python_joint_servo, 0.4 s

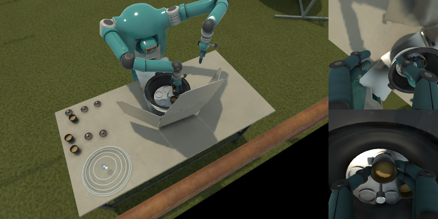R joints 101 13 -84 73 -91 77 -113, 441 118 126, 2 2 -100, 97 24 2, 43, tips 0 -30 145, 12 30 147, -12 30 146. L joints 113 93 -85 117 -69 91 13, 386 312 333, 0 0 -100, 82 -58 -1, 51, tips 0 35 146, 12 -33 147, -12 -34 147. Torso joints 468. Base. Camera 1190 -216 1185, -50 16 -85, 31 95 0
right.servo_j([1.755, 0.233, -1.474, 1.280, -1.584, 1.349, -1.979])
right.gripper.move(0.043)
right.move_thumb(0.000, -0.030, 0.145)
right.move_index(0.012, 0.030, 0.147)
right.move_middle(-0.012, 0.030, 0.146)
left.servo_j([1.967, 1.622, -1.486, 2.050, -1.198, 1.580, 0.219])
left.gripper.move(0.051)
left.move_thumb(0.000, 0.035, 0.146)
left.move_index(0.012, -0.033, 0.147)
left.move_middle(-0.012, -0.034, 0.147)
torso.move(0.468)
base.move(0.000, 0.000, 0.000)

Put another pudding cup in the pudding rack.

right.servo_j([1.746, 0.235, -1.481, 1.285, -1.596, 1.336, -1.975])
right.gripper.move(0.028)
right.move_thumb(0.000, -0.017, 0.142)
right.move_index(0.012, 0.019, 0.144)
right.move_middle(-0.012, 0.019, 0.144)
left.gripper.move(0.052)
left.move_index(0.012, -0.034, 0.147)
